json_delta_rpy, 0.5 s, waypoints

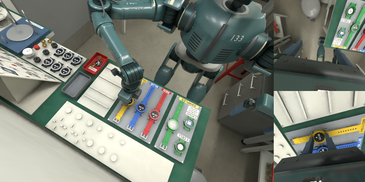R 439 -191 28, 0 -1 -100, -100 -3 0, 38. L 341 232 179, 0 0 -100, 0 -100 0, 110. Base. Camera 676 -67 622, -44 -17 -88, -51 85 9

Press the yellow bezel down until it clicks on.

{"right": {"position": {"x": -0.1, "y": -0.3, "z": 4.4}, "rotation": {"roll": -0.1, "pitch": 0.6, "yaw": 0.0}}, "left": {"position": {"x": 1.8, "y": -0.4, "z": -0.7}, "rotation": {"roll": 0.0, "pitch": 0.2, "yaw": 0.0}}, "base": {"forward": 0.1, "left": 0.0, "turn_left": 0.0}}
